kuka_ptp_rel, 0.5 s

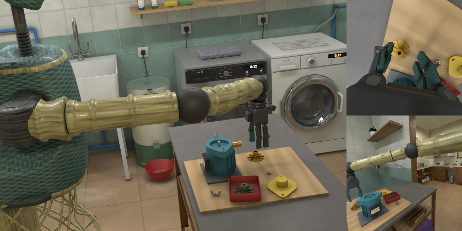R joints 90 -3 77 61 97 79 48, 834 243 94, -1 0 -100, 26 -97 0, 60. Torso joints 734. Camera 630 -1586 934, -7 93 -36, 100 4 -9

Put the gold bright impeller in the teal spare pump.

PTP_REL {A1 -2.18, A2 -0.72, A3 -1.44, A4 0.43, A5 -1.38, A6 -2.28, A7 1.42}
GRIP(47.1)
